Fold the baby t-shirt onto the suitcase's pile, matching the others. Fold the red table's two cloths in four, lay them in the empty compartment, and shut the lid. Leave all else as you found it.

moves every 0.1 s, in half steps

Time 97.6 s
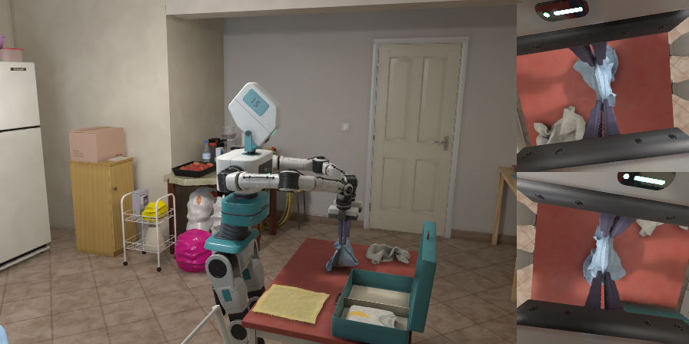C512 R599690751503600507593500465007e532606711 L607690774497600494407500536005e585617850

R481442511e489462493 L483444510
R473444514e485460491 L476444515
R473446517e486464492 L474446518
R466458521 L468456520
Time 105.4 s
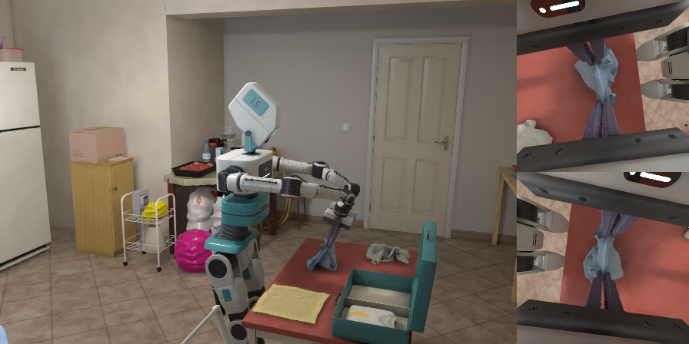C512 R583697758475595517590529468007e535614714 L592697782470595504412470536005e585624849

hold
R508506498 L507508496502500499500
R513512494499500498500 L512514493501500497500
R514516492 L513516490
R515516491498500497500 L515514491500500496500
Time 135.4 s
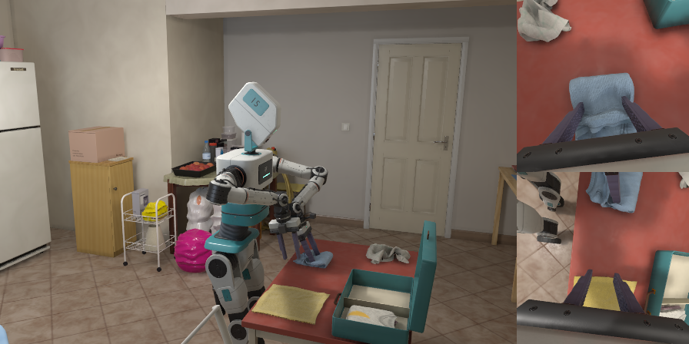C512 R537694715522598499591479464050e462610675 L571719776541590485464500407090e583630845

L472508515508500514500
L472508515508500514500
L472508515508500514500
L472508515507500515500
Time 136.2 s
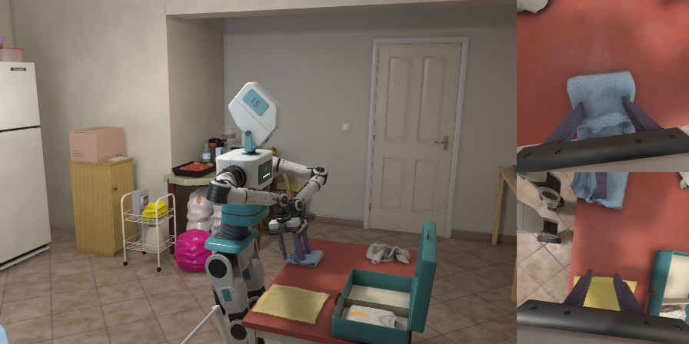C512 R537694715522598499591479464050e462610675 L560720782522597493464501407090e583631847

L483508510505500509500
Le500498496
hold
hold
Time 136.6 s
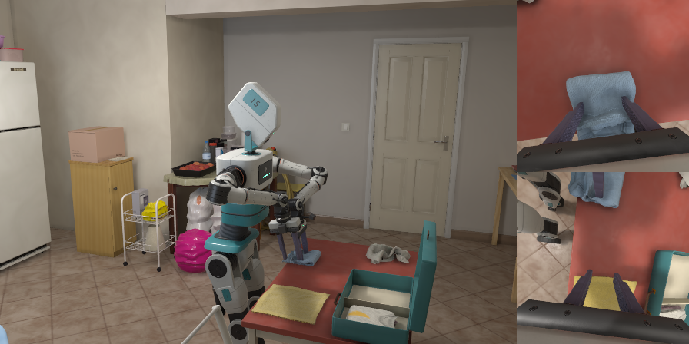C512 R537694715522598499591479464050e462610675 L558720782518598494464501407090e583631848

hold
L498500504
L498494504502500499500
L497490502499500498500
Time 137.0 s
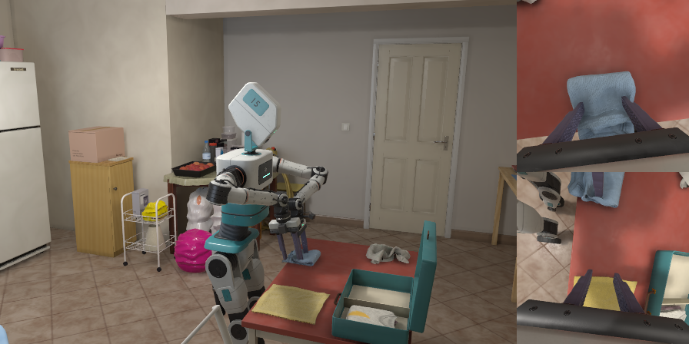C512 R537694715522598499591479464050e462610675 L557719783519598494464501407090e583631848

L497488502
L490492503501500502500
L483498506502500503500
L479500508503500505500
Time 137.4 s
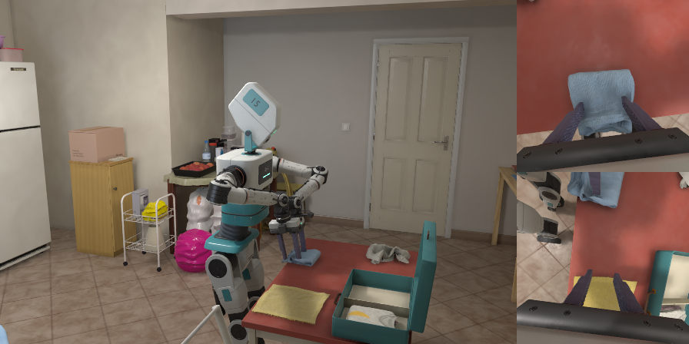C512 R537694715522598499591479464050e462610675 L554718784517598494464501407090e583630848

L479500508503500505500
L479502508
L479502508501500506500
L481502507501500506500
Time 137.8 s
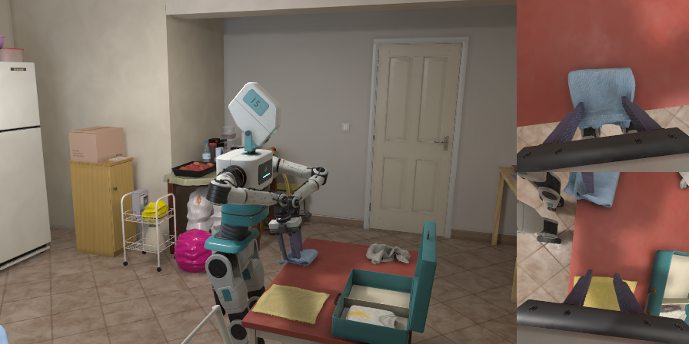C512 R537694715522598499591479464050e462610675 L550718786513599496464501407090e583631848

L481502507501500506500
L478502506503500505500e500500496
L479500508503500505500e500498496
L479492508501500506500e500498500
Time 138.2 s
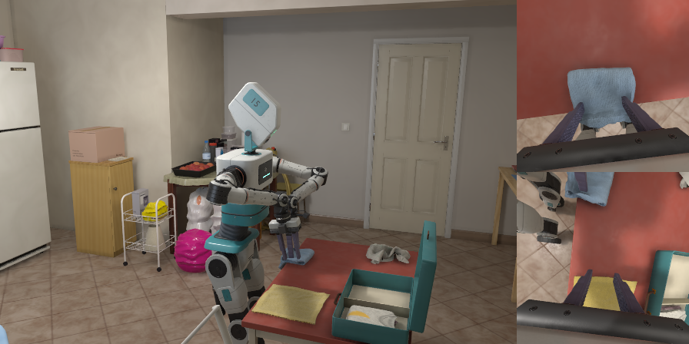C512 R537694715522598499591479464050e462610675 L546718787510599497464501407090e583632847

L483480506502500508510e502494503
L499464503e506478506
L515450498501500502520
L521444496
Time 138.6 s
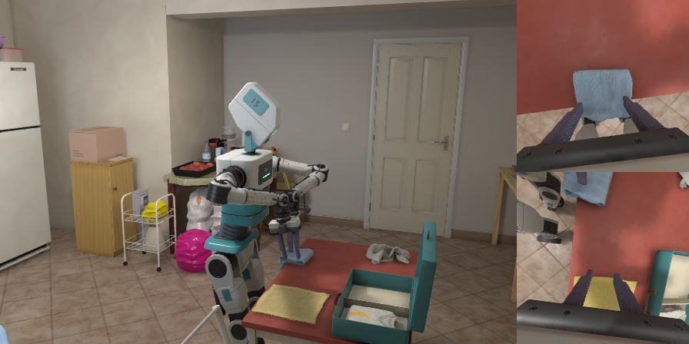C512 R537694715522598499591479464050e462610675 L546709788506600498464501407106e584627849

L521448496
L513468499
hold
hold
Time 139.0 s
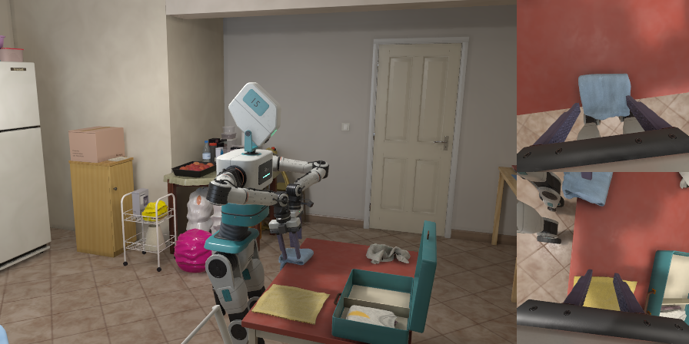C512 R537694715522598499591479464050e462610675 L548703787506600498464501407110e585623850

hold
hold
hold
hold
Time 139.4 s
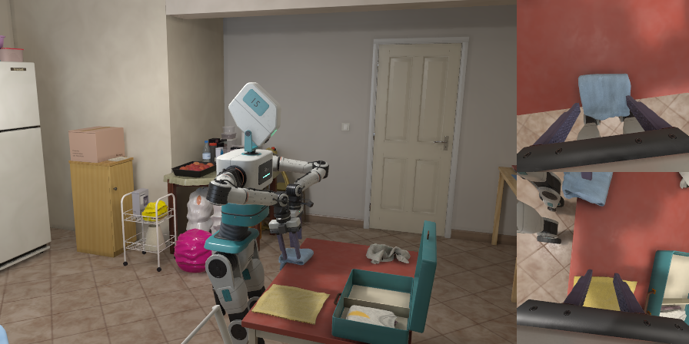C512 R537694715522598499591479464050e462610675 L548703787506600498464501407110e585623850

hold
hold
hold
hold
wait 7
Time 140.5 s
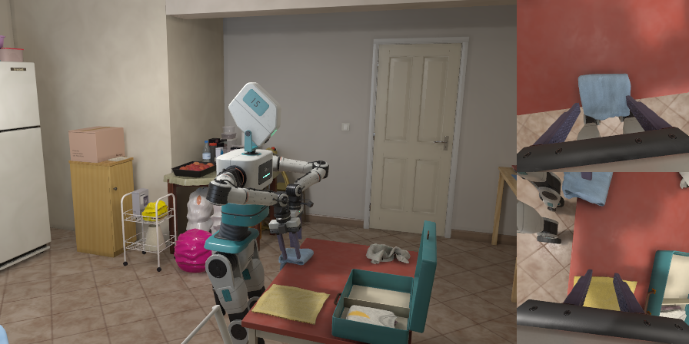C512 R537694715522598499591479464050e462610675 L548703787506600498464501407110e585623850

L510520494502504503493
L519542489501508506485
L521548485502510508500
L519546486502508508500
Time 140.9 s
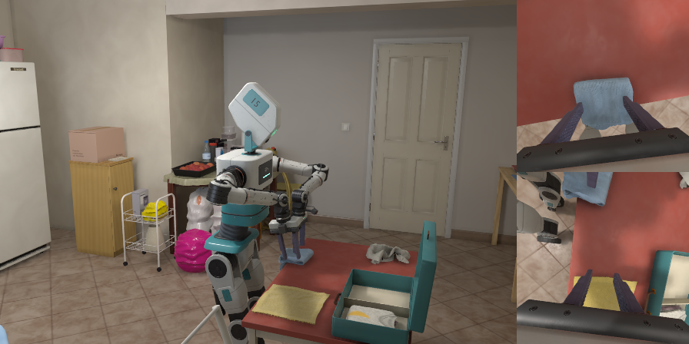C512 R537694715522598499591479464050e462610675 L552711785501600500459501409095e584627850

L512538493500506504500
L503530498
L500526500
L500524500
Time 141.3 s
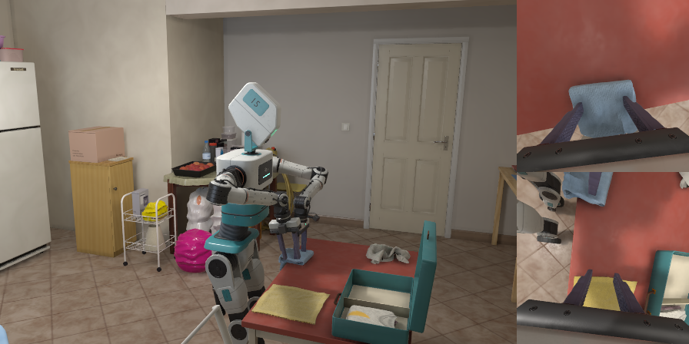C512 R537694715522598499591479464050e462610675 L553718784500600500457500410095e584632850

L506514499500496500500e499502498
L511504495e501494497
L513500494500496500500
L513500494500494500500
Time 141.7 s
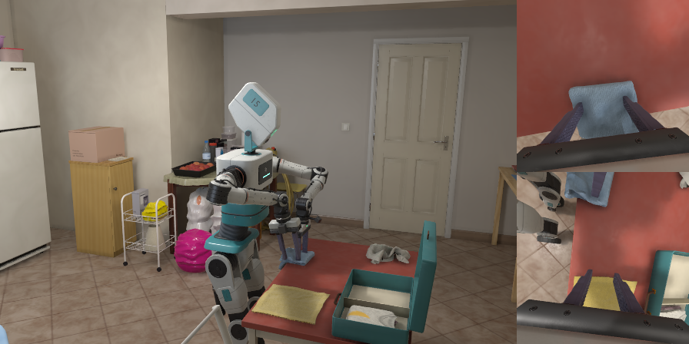C512 R537694715522598499591479464050e462610675 L555719783500600500460500408094e584632850

L514500496
L512502497500496500500
L513502494500494500500
L513498494
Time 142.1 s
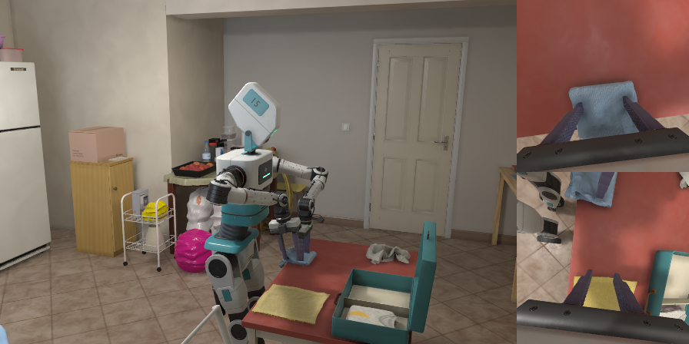C512 R537694715522598499591479464050e462610675 L558720782500600500463500407094e584632850

L507486496499498498500
L502474499
L500468500500500500500
L499466503500502500500
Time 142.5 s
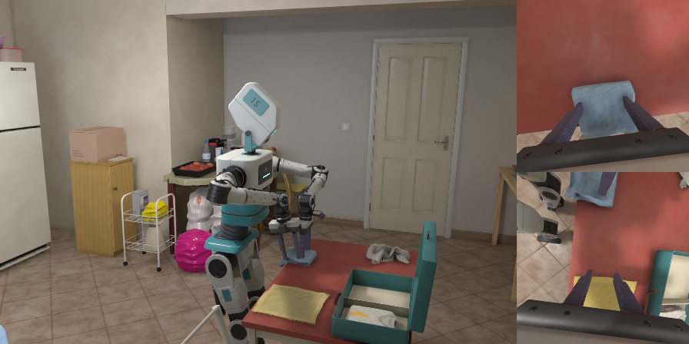C512 R537694715522598499591479464050e462610675 L559714782500600500464500407095e584630851

L496462512499512498500
L488458523499524498500
L487456529498530497500
L487456529498530497500
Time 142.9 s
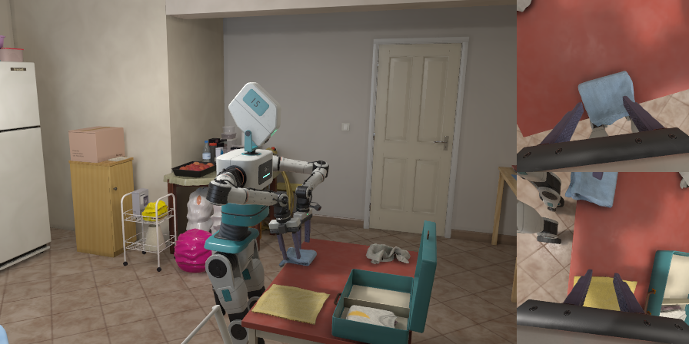C512 R537694715522598499591479464050e462610675 L556704787502600498448499415095e586624855

L489456528500530496500e505462520
L488458526500528496500
L492476517499518498500
hold
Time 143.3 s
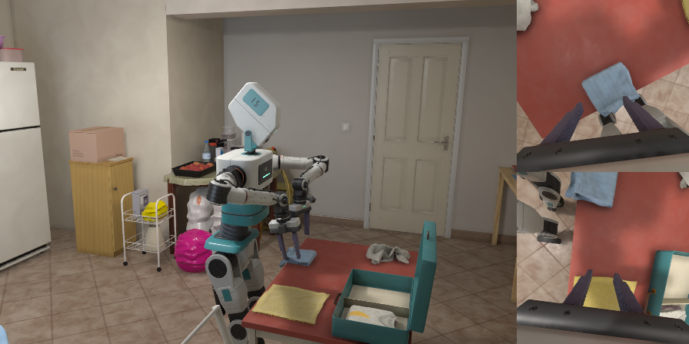C512 R537694715522598499591479464050e462610675 L554697791504600496434500424095e587618860

L500500500
hold
hold
hold
B499500500
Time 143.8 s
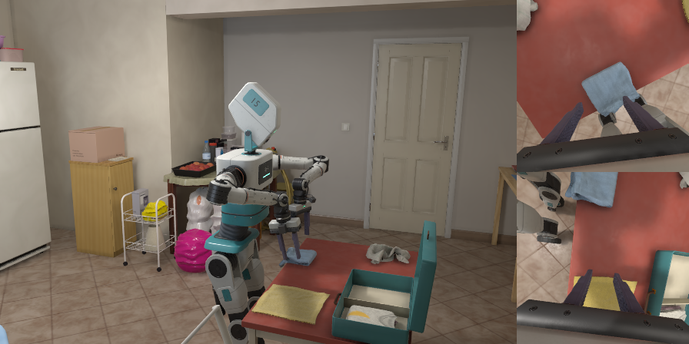C512 R537694715522598499591479464050e462610675 L554697792504600496434500425095e587618860

B494500500
B483500500
B470500500
B459500500
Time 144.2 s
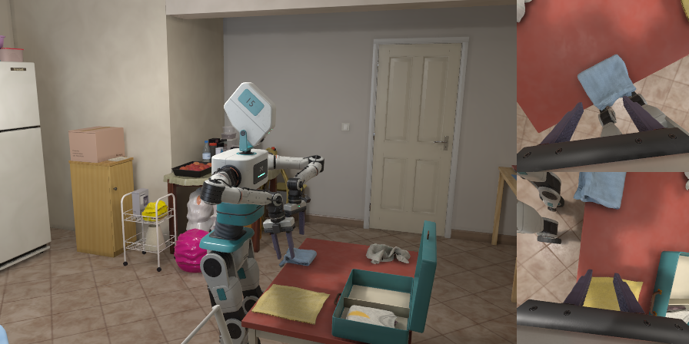C512 R529694718522598499591480464050e456610677 L546698795504600496434500425095e580618862

B450500500
B443500500
B439500500
B437500500
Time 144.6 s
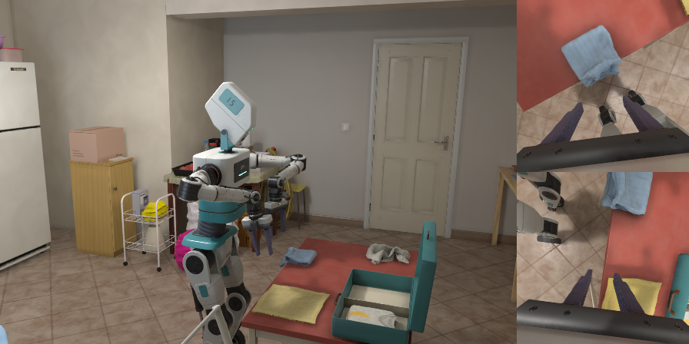C512 R505694727522598499591479464050e433610686 L522697804504600496434500425095e557618871

B438500500
R500500500 B442500500
B448500500
B455500500
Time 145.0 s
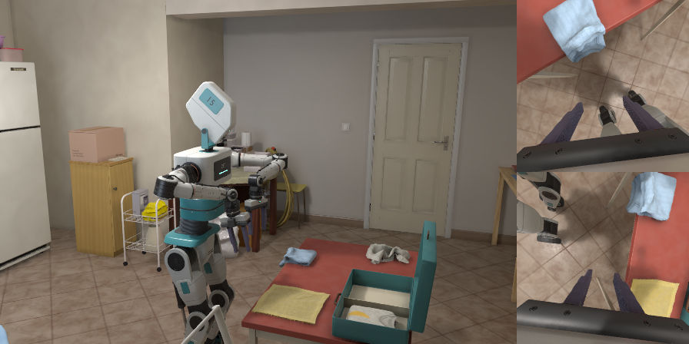C512 R481694736522598499591479464050e408610695 L498697812504600496434500425095e533618880

B465500500
B476500500
B488500500
hold
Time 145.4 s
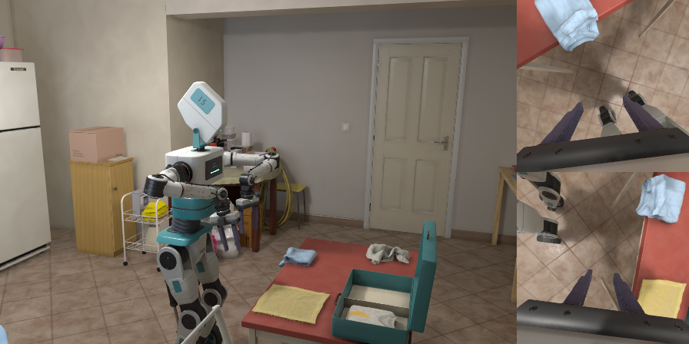C512 R472694739522598499591479464050e397610699 L489697816504600496434500425095e522618884

hold
hold
hold
hold
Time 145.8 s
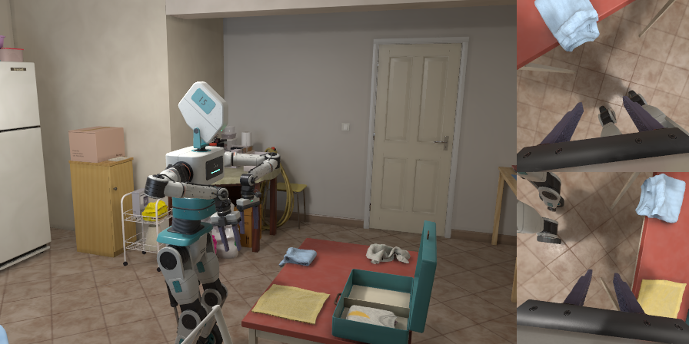C512 R473694739522598499591479464050e398610699 L490697815504600496434500425095e522618884

hold
R501502502500500500504 L503500501500502500500
R506506510500500496500 L508504505500512493500
R512510520499498491509e512514500 L516508507501522486500
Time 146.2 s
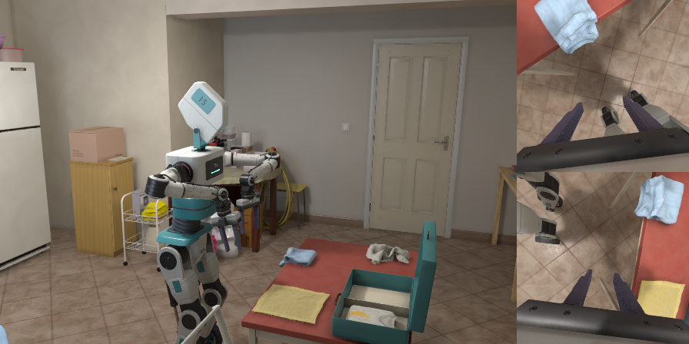C512 R474695741524597499591477464056e398610699 L491698816507600496430502429095e522618884

R514512527498498489500e512512497 L519510507501528483500
R516512526498500489504 L519510507501530483500
R516512526498500489500 L520510509501528483500
R513514525498498489505 L520510509501528483503
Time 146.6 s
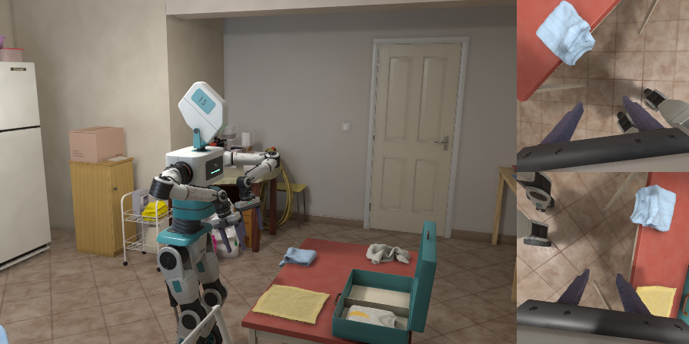C512 R477697746531595498589470465064e403612699 L495700818518598494418512444095e522616883

R516512526498498489500 L519510507501528483500
R516512526498498489504 L519508507501528483500
R516512526498498489500 L519508507501528483500
R515512524500498488505 L519508507501528483500
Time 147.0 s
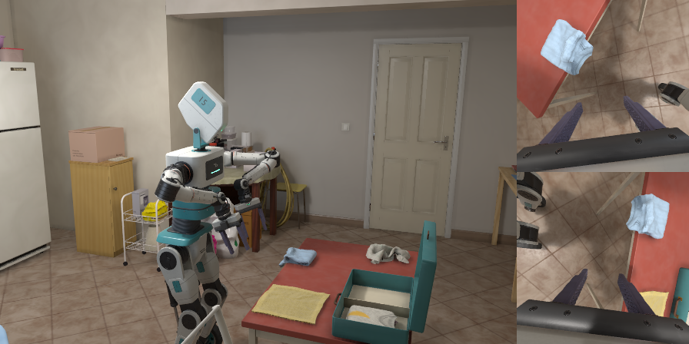C512 R481700752540592497586462467078e409613699 L499702820530595489410525465098e522615884

R516512526500498488500 L518510506502528485500
R514512527498500489504 L518510506502528485500e499488498
R516512526498500489500 L519508507501528483500e499490503
R515512524498498489505 L518508506501528483500
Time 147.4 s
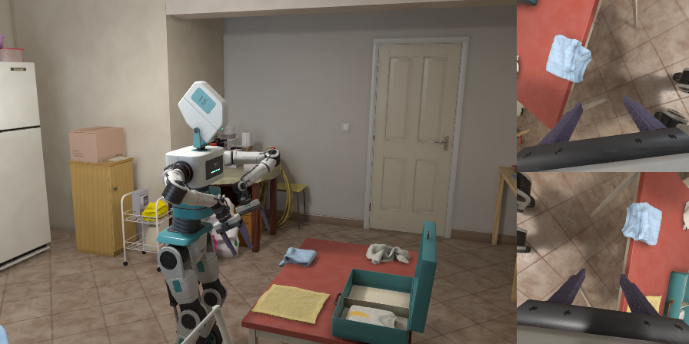C512 R484703758547588496583454468087e416616700 L503705821539590483408537486098e522613885

R515512524498498489500 L518508506501528483500
R516510526497498488504 L518508506501528483500
R514512527498498489500 L516510507501528483500
R513512525498498489505 L516508507501528483503
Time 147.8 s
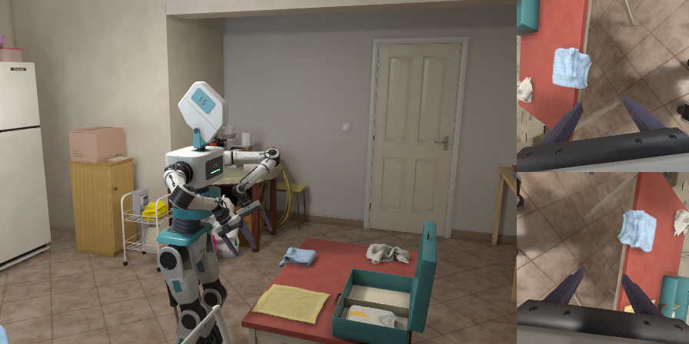C512 R487705763554584495579447470096e423621702 L507706822546585474413549506098e522613887

R515512524498500489500 L518508506501528483500
R516510526498500489505e536522513 L518508506502528485500e498506524
R516510526498498489500e534520514 L515508505502528485500e502518534
R516514523497498488500 L516510504501526483500
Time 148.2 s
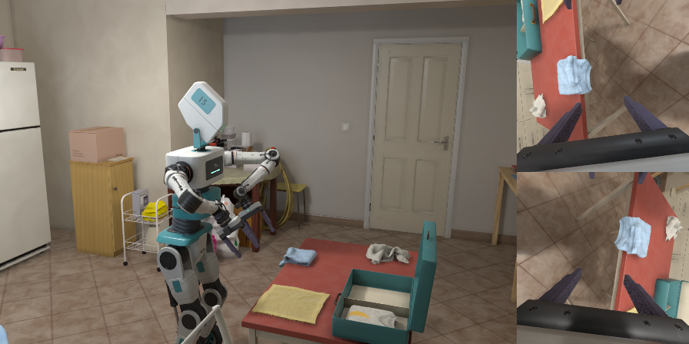C512 R490708768560580495575441471101e430626705 L510708823549580466422558523101e522615892

R523520519493500481500 L518516496495516477500e495558522
R530524515491500473500 L521524485490504471500e492594510
R533524515488500470500 L520526483487500468500e486600497
R531524516487500468500 L519524481487500468500e481590493
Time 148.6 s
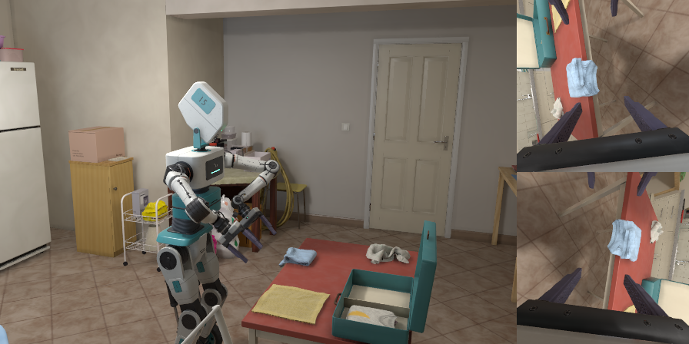C512 R497713773576564489561424477101e437638711 L515713820564564457440576523101e521631894

R531524516487498468500e510572536 L519524481487500468500e478584495
R531524516487498468500e496576535 L520524483487500468500e472580496
R530524515489500467500 L517524482487500468500e470576497
R531522516489500467500 L517522482487500468500e466572497
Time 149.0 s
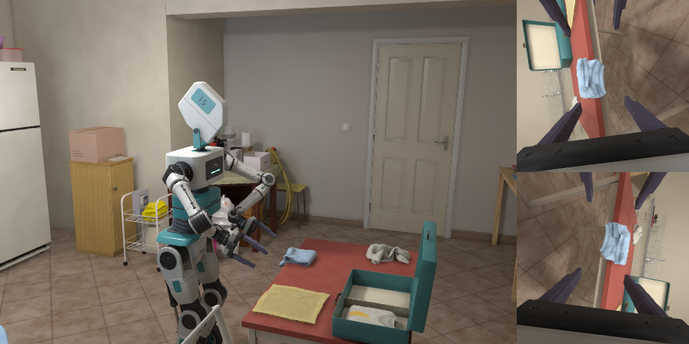C512 R504719776589542484540410485101e439654719 L520719816577542453460590515101e515649893

R529522517488500470500e499558545 L516522483488500470500e463568497
R529522517488500470500e488560545 L516522483488500470500e460562496
R528524516488500470500 L516522483487500468500e458560493
R527524517488500470500 L514524484487502468500e454558490
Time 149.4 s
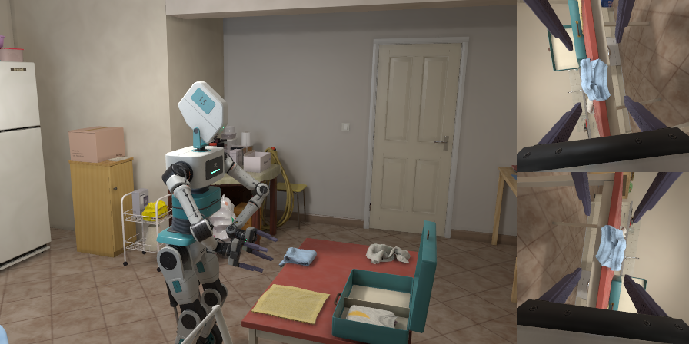C512 R511724780597518481517402493101e438667730 L523724813585517450483598506101e506664892

R527522517488500470500 L514522484488502470500e452556490
R524520516490498471500e496544559 L512520486490500471500e452550487
R515514509492498484500e491530536 L506514491494500483500
hold
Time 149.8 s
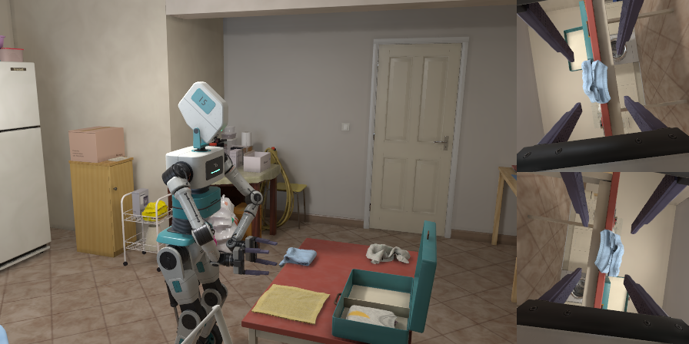C512 R515727782598500481500400500101e438676742 L525727810586499449501600500101e496674889

hold
hold
R515490502500500500511 L514490492501500502510e503496510
R533480504500500500522 L527480483501500502521e507494515
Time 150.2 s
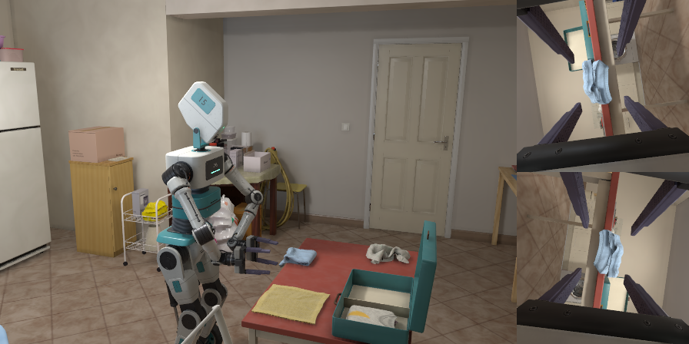C512 R517726783598500481500400500101e439675742 L527726809586500449500600500101e496674890

R539476507 L532476480e511490510
R538478505 L531478481500502500500e514486501
R538486498 L531486481
R538496489 L535496484
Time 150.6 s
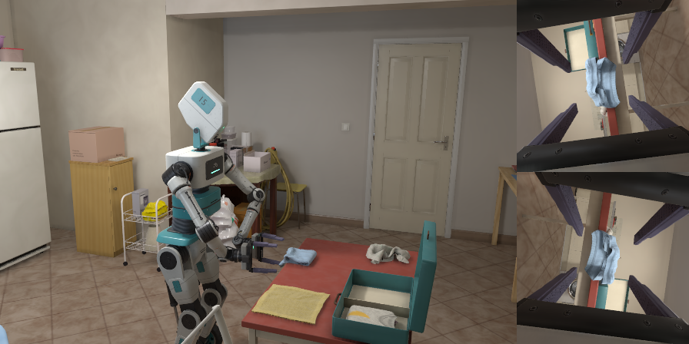C512 R525722783598500481500400500123e443672742 L533722805586501448500600500122e499671891

R536500485 L537500484
R536500485 L537500487
R536500485 L535500488
R534500486500500500478 L534500486500500500478
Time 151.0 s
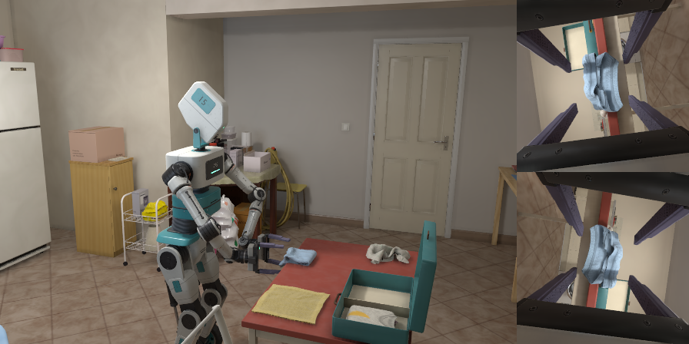C512 R534722780598500481500400500123e445671742 L542722802586500448500600500122e500670889

R521498492 L523500491
R508498498 L508498498
hold
hold
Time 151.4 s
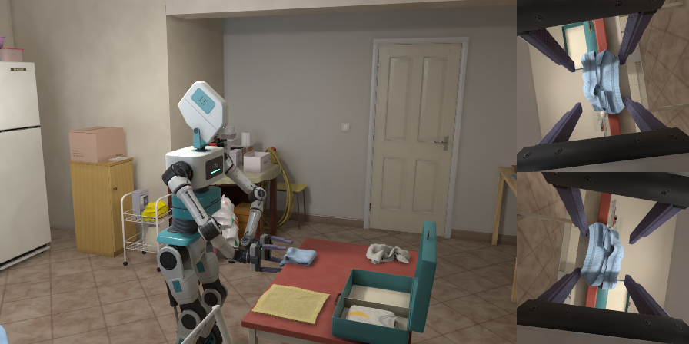C512 R536722779598500481500400500104e446671742 L544722801586500448500600500100e501669888

hold
R500500500500500500485 L500500500500500500485
hold
hold
